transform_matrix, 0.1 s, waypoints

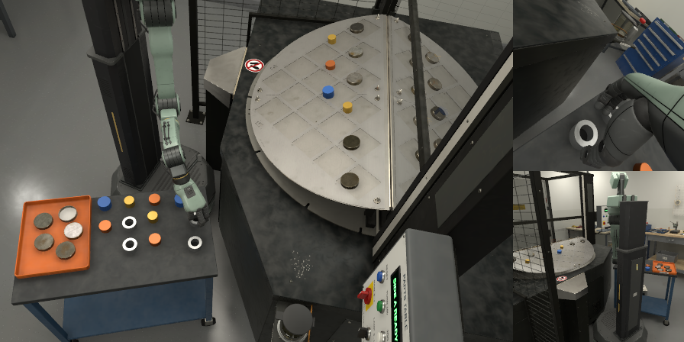R 422 -391 793, 0 0 -100, 83 -56 0, 71, tips 19 12 148, 30 101 150, 8 101 150, -13 48 80. Base. Camera 842 -1142 2292, -15 56 -81, 92 39 9
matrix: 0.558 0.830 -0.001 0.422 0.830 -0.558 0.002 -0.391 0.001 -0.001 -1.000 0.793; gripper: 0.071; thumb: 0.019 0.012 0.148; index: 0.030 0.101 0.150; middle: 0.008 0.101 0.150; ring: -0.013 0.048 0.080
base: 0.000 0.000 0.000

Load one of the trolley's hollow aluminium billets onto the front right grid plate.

matrix: 0.556 0.831 0.001 0.422 0.831 -0.556 -0.003 -0.393 -0.001 0.003 -1.000 0.760; gripper: 0.059; thumb: 0.019 0.018 0.148; index: 0.030 0.094 0.150; middle: 0.008 0.094 0.150
base: 0.001 0.000 -0.001
